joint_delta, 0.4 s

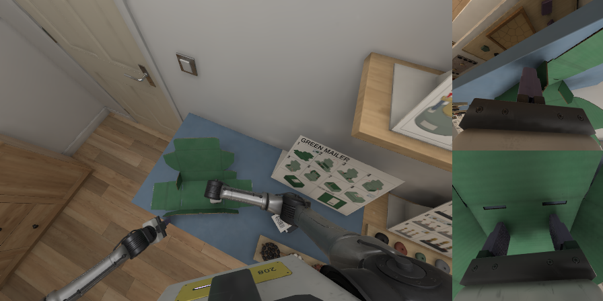R joints 17 10 -68 90 19 -87 -20, 300 26 15, 0 1 -100, -100 6 0, 70. L joints -14 63 -51 116 17 -31 -13, 217 286 42, 31 -34 -89, 94 26 23, 0. Torso joints 628. Base. Head -12 69. Camera 215 -11 851, 36 -7 -93, -20 -98 0

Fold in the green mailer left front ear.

R495502497483496520497501 L601489445459617478436501 T499 B500500500
